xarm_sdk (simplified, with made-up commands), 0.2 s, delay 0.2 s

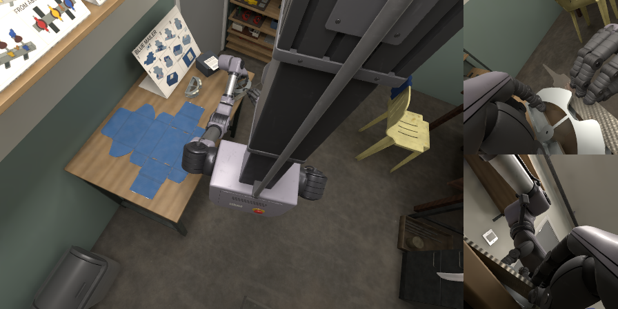R 648 75 838, 61 79 -6, -1 9 100, 0, tips 15 39 124, 21 53 125, 5 54 125, -11 54 121, -29 50 109. L 692 141 855, 1 0 -100, -70 71 -1, 52, tips 18 0 126, 24 -90 127, 5 -44 73, -11 -40 65, -27 -38 58. Base. Camera -300 98 1940, 43 -1 -90, 20 -97 10
right.set_servo_cartesian([648.1, 74.8, 838.3, 93.6, 3.8, 142.7])
right.set_gripper_position(0)
right.move_thumb(15.3, 38.9, 123.6)
right.move_index(21.0, 53.2, 124.8)
right.move_middle(5.0, 53.5, 124.8)
right.move_ring(-11.4, 54.1, 121.4)
right.move_little(-28.6, 49.6, 109.4)
left.set_servo_cartesian([691.7, 141.2, 855.1, -179.7, 0.2, -135.2])
left.set_gripper_position(459)
left.move_thumb(17.9, 0.3, 125.8)
left.move_index(24.4, -89.6, 126.9)
left.move_middle(5.0, -43.5, 72.7)
left.move_ring(-11.4, -40.5, 65.2)
left.move_little(-27.2, -38.1, 58.4)
base.move(0.0, 0.0, 0.0)

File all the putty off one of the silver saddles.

right.set_servo_cartesian([647.6, 75.5, 838.5, 93.6, 3.7, 142.7])
right.move_thumb(21.8, 74.7, 103.8)
right.move_index(19.0, 30.2, 112.1)
right.move_middle(5.0, 42.6, 118.9)
right.move_ring(-11.4, 50.6, 119.9)
right.move_little(-28.8, 50.0, 109.4)
left.set_servo_cartesian([692.6, 148.9, 850.2, -178.9, 0.1, -144.8])
left.set_gripper_position(536)
left.move_thumb(15.1, 4.3, 124.6)
left.move_index(24.8, -96.8, 126.4)
left.move_middle(5.0, -43.5, 72.8)
left.move_ring(-11.4, -40.5, 65.3)
left.move_little(-27.2, -38.1, 58.5)
base.move(0.0, 0.2, 0.0)
